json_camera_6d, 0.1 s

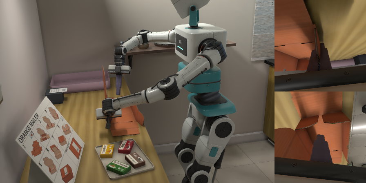R -116 8 1883, -5 100 -6, 98 4 -18, 0. L -159 159 1717, -9 35 93, -99 11 -13, 2. Base. Camera 1554, -5 -94 -34
{"right": {"position": [-0.116, 0.008, 1.883], "rotation": [0.181, 0.066, 0.981, 0.982, 0.039, -0.183], "gripper": 0.000}, "left": {"position": [-0.159, 0.159, 1.717], "rotation": [0.144, 0.931, -0.335, -0.986, 0.105, -0.132], "gripper": 0.002}, "base": [0.000, 0.000, 0.000]}

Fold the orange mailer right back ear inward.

{"right": {"position": [-0.116, 0.009, 1.883], "rotation": [0.180, 0.065, 0.981, 0.982, 0.040, -0.183], "gripper": 0.000}, "left": {"position": [-0.159, 0.159, 1.717], "rotation": [0.140, 0.931, -0.336, -0.986, 0.100, -0.133], "gripper": 0.000}, "base": [0.000, 0.000, 0.000]}
